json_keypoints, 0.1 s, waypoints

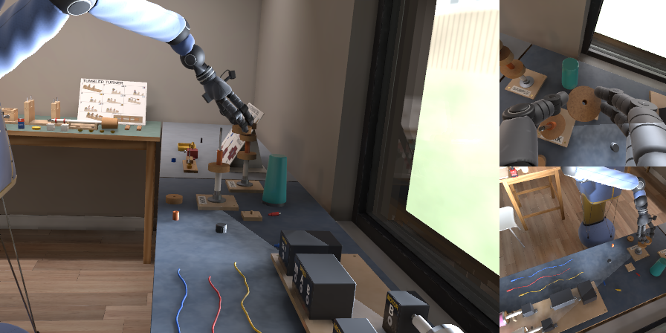R 931 -107 292, 64 7 -76, 25 -96 12, 49, tips 0 -36 176, 15 29 176, -15 42 178. Base. Camera 685 -1747 529, 17 96 -22, 99 -15 7
{"arm": {"points": [853.3, -115.5, 383.9, 921.9, -73.6, 288.3, 939.4, -140.1, 296.7], "thumb": [0.0, -36.3, 176.1], "index": [15.2, 29.0, 176.2], "middle": [-15.2, 42.0, 178.3]}, "base": [0.0, 0.0, 0.000]}

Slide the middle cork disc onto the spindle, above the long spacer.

{"arm": {"points": [832.4, -86.7, 414.2, 903.0, -54.1, 318.8, 915.5, -107.1, 325.7], "thumb": [0.0, -26.9, 174.2], "index": [15.2, 28.8, 176.2], "middle": [-15.2, 28.5, 176.1]}, "base": [0.0, 0.1, 0.001]}
